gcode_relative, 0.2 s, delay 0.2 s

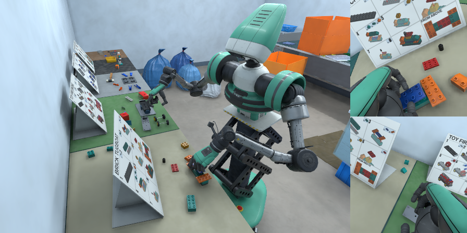R 441 -301 156, 7 34 -94, 98 -19 0, 30, tips 16 16 107, 16 78 107, 7 43 74, -10 40 66, -21 39 59. L 476 135 47, -2 -13 -99, -99 15 0, 16, tips 17 -25 107, 17 -66 108, 6 -45 63, -10 -42 56, -22 -42 51. Base. Camera 955 680 754, -46 -72 -51, -84 54 0

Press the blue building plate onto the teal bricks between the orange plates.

T1 G91 G1 X0.0 Y0.0 Z0.0 A0.0 B0.0 C0.0 S30.1
T2 G91 G1 X-1.0 Y-0.8 Z-5.4 A-1.5 B0.7 C-1.5 S0.7
